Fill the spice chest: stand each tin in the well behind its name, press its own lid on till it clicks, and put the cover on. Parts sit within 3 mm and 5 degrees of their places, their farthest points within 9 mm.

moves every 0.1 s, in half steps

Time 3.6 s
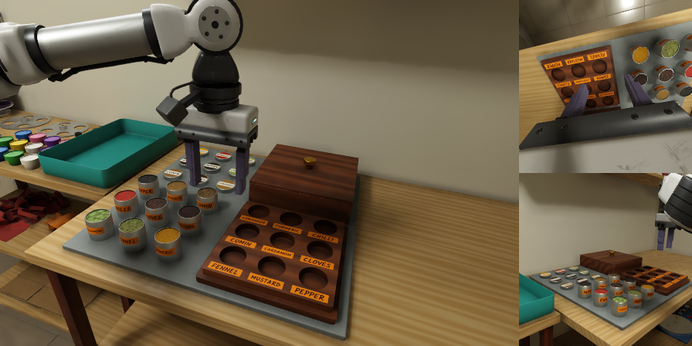C528 R486566354500600500405501530066e400527333

R456572567e470536491
R456572567
R456574569
R458572567502502500500
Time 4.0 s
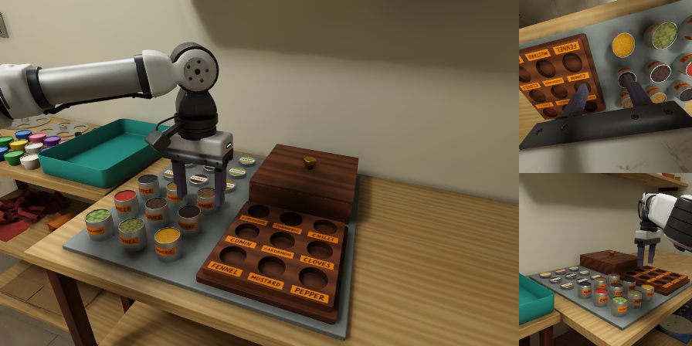C528 R475584370501600499405501532066e394536332

R459568563
R467556551
R477538535
R488518518
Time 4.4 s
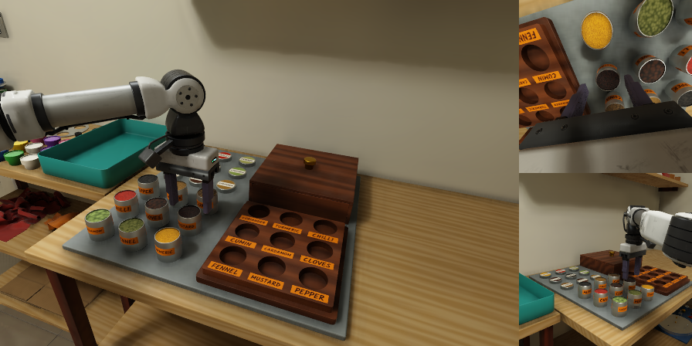C528 R468595380500600500405500532066e392543332

R496506506
hold
hold
R500520500500502500500
R498538500
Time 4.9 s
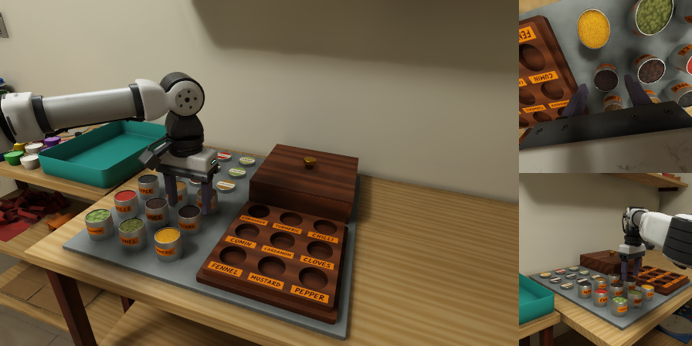C528 R468597380500600500406500533066e392544332

R498542500
R498534500
R500518500
hold
